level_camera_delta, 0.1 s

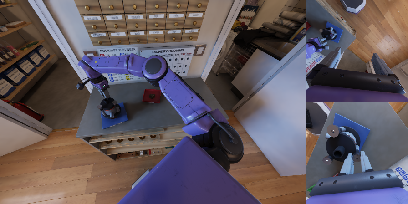R -298 471 442, 0 100 0, -83 0 55, 24. L -445 147 189, 0 100 0, -77 0 -64, 94. Base. Head -40 50. Camera 631, 0 77 64, 100 0 0

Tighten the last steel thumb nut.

R500499500500574500476 L500500500 B500500500 E500500
